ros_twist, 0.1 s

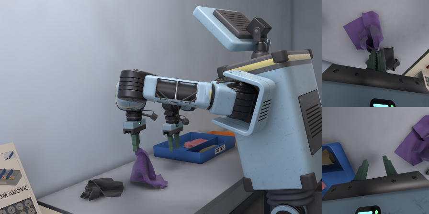R 471 -10 115, -1 -1 -100, -7 100 -1, 43. L 485 239 170, 0 0 -100, -22 98 0, 3. Base. Camera -459 1270 534, 61 -78 -14, -79 -61 -5

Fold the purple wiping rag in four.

right_twist: {linear: {x: 0.020, y: 0.097, z: -0.035}, angular: {x: 0.00, y: 0.01, z: 0.22}}
right_gripper: {position: 0.043}
left_twist: {linear: {x: -0.018, y: 0.064, z: -0.094}, angular: {x: 0.00, y: 0.00, z: -0.11}}
left_gripper: {position: 0.004}
cmd_vel: {linear: {x: 0.000, y: 0.000}, angular: {z: 0.00}}
